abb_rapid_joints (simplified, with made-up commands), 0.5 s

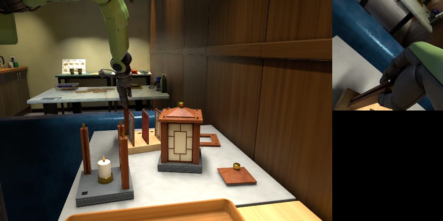R joints -54 96 110 -2 60, 364 -382 172, 9 -10 -99, 77 63 0, 15, tips 15 31 124, 23 60 125, 6 61 125, -10 40 59. Torso joints 834. Base. Camera -459 -1007 402, 86 44 -25, 45 -89 0
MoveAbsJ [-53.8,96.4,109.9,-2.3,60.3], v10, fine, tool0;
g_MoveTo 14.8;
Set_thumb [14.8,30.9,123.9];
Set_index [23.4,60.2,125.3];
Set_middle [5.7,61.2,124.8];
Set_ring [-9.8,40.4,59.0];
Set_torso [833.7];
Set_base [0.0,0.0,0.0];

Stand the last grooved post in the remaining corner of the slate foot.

MoveAbsJ [-53.7,96.8,109.9,-2.3,60.7], v80, fine, tool0;
g_MoveTo 0.3;
Set_thumb [16.9,52.2,116.4];
Set_index [21.7,49.0,121.4];
Set_middle [5.4,52.3,121.2];
Set_ring [-9.8,41.4,57.0];
Set_torso [871.5];
